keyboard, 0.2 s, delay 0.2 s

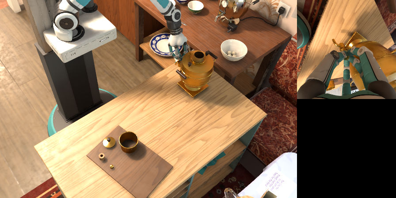R 206 1236 1236, 24 92 -30, 30 -36 -88, 6, tips 0 -8 147, 15 -5 144, 5 9 147, -8 12 147, -11 -7 146. Base. Camera 1373, 2 80 60, 100 -2 0

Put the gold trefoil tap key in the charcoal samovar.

> s1 z3 thumb 0 -1 0 index 1 -1 0 middle 1 0 0 ring -1 0 -1 little -1 -1 0
